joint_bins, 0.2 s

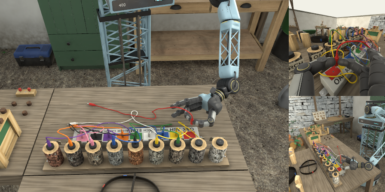R joints -61 96 -46 80 -34 52 -127, 780 97 917, 46 -88 -13, -89 -46 -1, 4, tips 0 -15 157, 30 98 175, 0 12 160, -30 94 176. Torso joints 716. Camera 1418 -291 1751, -70 19 -69, 28 96 -1

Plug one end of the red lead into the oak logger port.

135 135 129 115 126 132 125 0 128 128 128 128 128 128 128 128 128 128 128 128 128
